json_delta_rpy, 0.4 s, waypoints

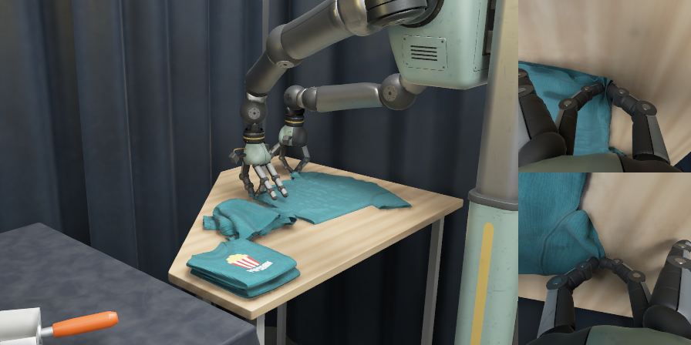R 660 -229 768, 4 1 -100, 90 44 4, 0, tips 0 -17 143, 23 98 133, 0 0 145, -23 100 131. L 598 21 768, -3 1 -100, 100 -8 -3, 2, tips 0 12 145, 23 -103 129, 0 -7 146, -23 -100 132. Base. Camera -560 1345 1353, 63 -73 -29, -76 -66 1

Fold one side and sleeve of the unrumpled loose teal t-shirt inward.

{"right": {"position": {"x": -0.4, "y": 0.2, "z": -4.2}, "rotation": {"roll": 0.2, "pitch": -0.1, "yaw": 0.0}, "thumb": {"thumb_x": 0.0, "thumb_y": 24.5, "thumb_z": -12.5}, "index": {"index_x": 0.0, "index_y": -7.9, "index_z": 5.9}, "middle": {"middle_x": 0.0, "middle_y": -34.0, "middle_z": -26.0}, "ring": {"ring_x": 0.0, "ring_y": -10.3, "ring_z": 7.9}}, "left": {"position": {"x": -2.7, "y": 0.9, "z": -4.4}, "rotation": {"roll": 0.1, "pitch": 0.5, "yaw": 0.0}, "grip": 0.00, "thumb": {"thumb_x": 0.0, "thumb_y": -5.0, "thumb_z": 0.0}, "index": {"index_x": 0.0, "index_y": -0.4, "index_z": 0.2}, "middle": {"middle_x": 0.0, "middle_y": -0.6, "middle_z": 0.5}, "ring": {"ring_x": 0.0, "ring_y": -3.0, "ring_z": -2.9}}, "base": {"forward": -0.1, "left": -0.1, "turn_left": 0.0}}
